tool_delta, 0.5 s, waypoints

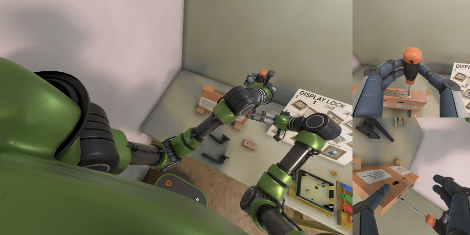R 357 592 331, -78 41 47, -56 -79 -24, 90, tips 0 -54 145, 12 53 147, -12 53 146. L 350 457 430, 38 34 86, 91 2 -41, 25, tips 0 21 144, 12 -21 146, -12 -21 146. Base. Camera 825, 0 88 48, 100 0 0

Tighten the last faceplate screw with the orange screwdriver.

R499499500500500500499t500500500i500500500m500500500 L497494504402502536485t500472486i500525489m500523491 B500500500
